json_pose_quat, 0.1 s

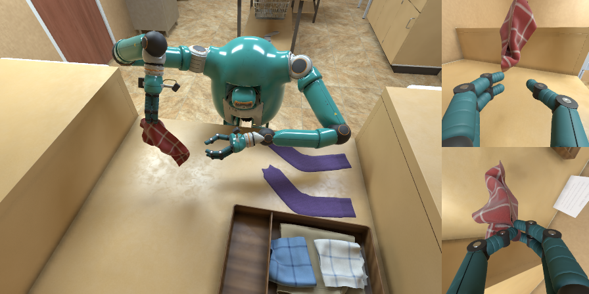R 509 -254 354, 49 -8 -87, 82 37 43, 0, tips 0 -4 142, 12 5 145, -12 7 145. L 451 -87 171, 35 -93 -7, -94 -35 -2, 36, tips 0 27 145, 12 -26 146, -12 -26 146. Base. Camera 1010 120 878, -62 -17 -77, -22 98 -5
{"right": {"position": [0.509, -0.254, 0.354], "rotation": [0.233, 0.551, 0.794, 0.110], "gripper": 0.000, "thumb": [0.000, -0.004, 0.142], "index": [0.012, 0.005, 0.145], "middle": [-0.012, 0.007, 0.145]}, "left": {"position": [0.451, -0.087, 0.171], "rotation": [0.382, 0.597, -0.426, 0.563], "gripper": 0.036, "thumb": [0.000, 0.027, 0.145], "index": [0.012, -0.026, 0.146], "middle": [-0.012, -0.026, 0.146]}, "base": [0.000, 0.000, 0.000]}

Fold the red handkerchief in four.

{"right": {"thumb": [0.000, 0.009, 0.134], "index": [0.012, -0.008, 0.138], "middle": [-0.012, -0.005, 0.138]}, "left": {"position": [0.469, -0.087, 0.170], "rotation": [0.373, 0.558, -0.465, 0.577], "thumb": [0.000, 0.026, 0.145]}}
